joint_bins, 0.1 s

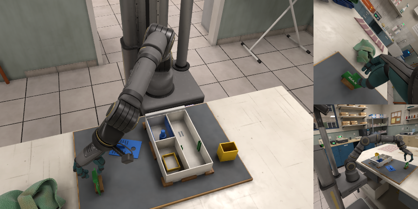R joints 14 35 -22 68 -22 62 67, 498 -330 962, 0 0 -100, 0 -100 0, 22, tips 12 22 104, 18 56 105, 4 57 105. Torso joints 452. Base. Camera 878 -263 1592, -66 21 -72, 29 96 1

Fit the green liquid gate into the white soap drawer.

127 129 128 131 128 124 130 72 128 128 128 128 128 128 128 128 128 128 128 128 128
